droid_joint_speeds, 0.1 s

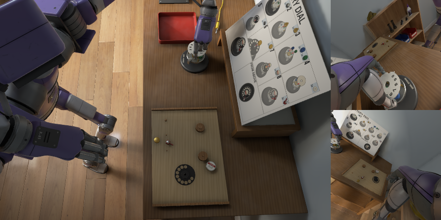R joints -21 114 116 133 114 -101 60, 311 -182 1202, 0 0 -100, 97 25 0, 96, tips 15 -12 123, 21 106 124, 4 106 125, -13 107 122. L joints 130 72 -102 78 130 -80 -81, 487 372 953, 0 0 -100, -12 99 0, 49, tips 15 -2 124, 16 -89 125, 6 -43 66, -10 -41 59. Torso joints 380. Base. Camera 531 -255 1732, -10 39 -92, 95 30 2

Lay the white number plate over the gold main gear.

[0.00, 0.00, 0.00, 0.00, 0.00, 0.00, 0.00, 0.00, 0.000, 0.000, 0.000, 0.000, 0.000, 0.000, 0.000, 0.000, 0.000, 0.000, 0.000, 0.000, -0.17, 0.00, 0.00, 0.00, 0.00, 0.13, -0.10, 0.64, 0.000, 0.000, 0.000, 0.000, 0.000, 0.000, 0.000, 0.000, 0.000, 0.000, 0.000, 0.000, 0.000, 0.000, 0.000, 0.00]
